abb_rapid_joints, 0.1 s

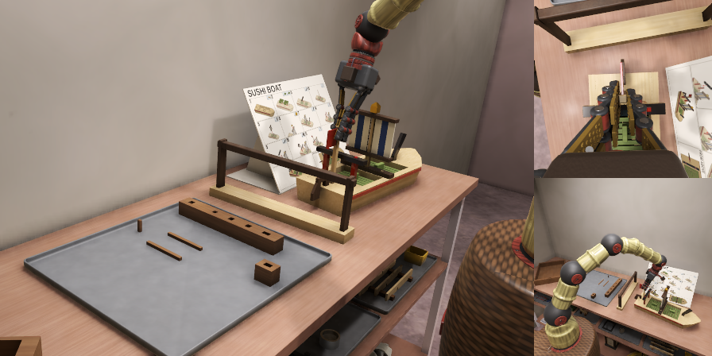R joints 40 29 25 69 19 66 -125, 575 -358 196, 8 32 -95, 97 -24 0, 8. Torso joints 253. Camera 133 919 562, 42 -84 -35, -88 -47 8
MoveAbsJ [40.5,29.3,25.0,69.4,18.6,66.1,-125.4], vmax, fine, tool0;
g_MoveTo 8.4;
Set_torso [253.2];

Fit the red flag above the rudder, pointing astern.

MoveAbsJ [40.4,29.5,25.1,69.4,18.4,66.0,-125.2], vmax, fine, tool0;
g_MoveTo 0.0;
